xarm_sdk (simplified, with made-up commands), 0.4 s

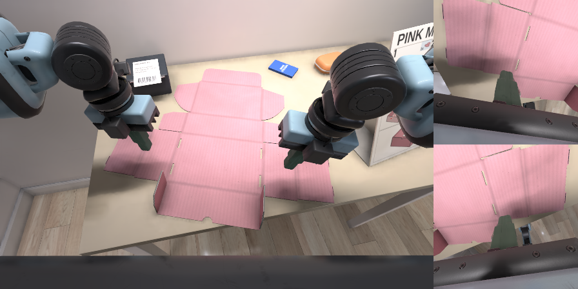R 407 -152 894, 1 14 -99, -15 -98 -15, 0. L 453 155 893, -3 -13 -99, -15 -98 14, 0. Base. Head 0 56. Camera 194 0 1274, 56 0 -83, 0 -100 0
right.set_servo_cartesian([406.7, -151.8, 893.8, -171.6, 0.5, -8.5])
right.set_gripper_position(0)
left.set_servo_cartesian([453.1, 155.1, 892.8, 172.2, 0.5, -8.9])
left.set_gripper_position(0)
base.move(0.0, 0.0, 0.0)
head.move(-0.1, 55.9)

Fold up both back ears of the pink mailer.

right.set_servo_cartesian([500.1, -197.5, 856.3, -174.8, 0.3, -8.5])
right.set_gripper_position(1)
left.set_servo_cartesian([555.8, 169.7, 856.0, 175.0, 0.7, -8.9])
base.move(-0.1, 0.1, 0.0)
head.move(0.1, 56.0)
